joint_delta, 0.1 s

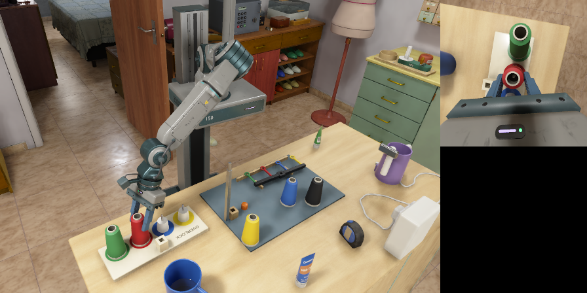R joints 14 67 -47 88 -110 -31 -23, 513 -474 91, 16 -36 -92, -92 -38 -1, 44. Torso joints 598. Base. Camera 1194 -601 839, -71 41 -58, 48 88 3

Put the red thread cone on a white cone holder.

R500500501501502502498512 B500500500
